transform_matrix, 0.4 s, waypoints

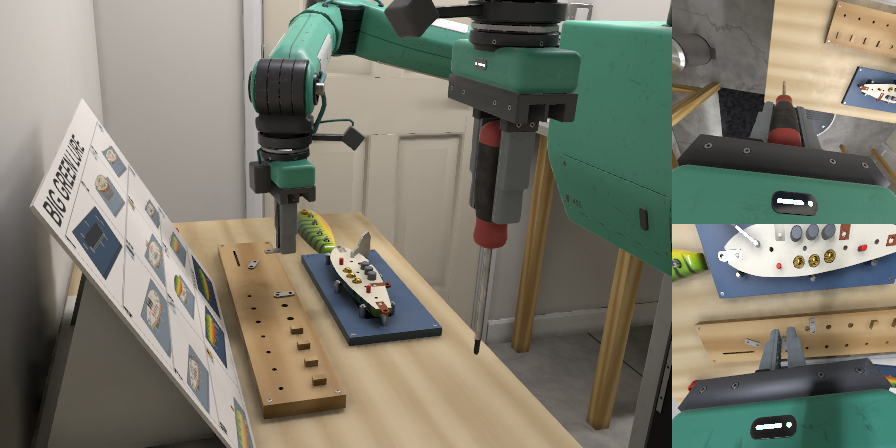R 582 -93 57, -2 0 -100, -10 100 0, 9. L 486 277 230, -1 0 -100, 0 -100 0, 29. Base. Camera 747 725 387, -26 -90 -34, -96 27 3
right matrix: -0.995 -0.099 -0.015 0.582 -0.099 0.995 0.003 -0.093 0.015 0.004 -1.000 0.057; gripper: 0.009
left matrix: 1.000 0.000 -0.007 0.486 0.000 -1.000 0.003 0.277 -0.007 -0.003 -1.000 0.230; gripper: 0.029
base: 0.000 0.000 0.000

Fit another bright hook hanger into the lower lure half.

right matrix: -0.990 -0.030 -0.139 0.480 -0.030 1.000 0.003 -0.090 0.139 0.007 -0.990 0.073; gripper: 0.006
left matrix: 1.000 0.000 -0.006 0.486 0.000 -1.000 0.003 0.277 -0.006 -0.003 -1.000 0.230; gripper: 0.019
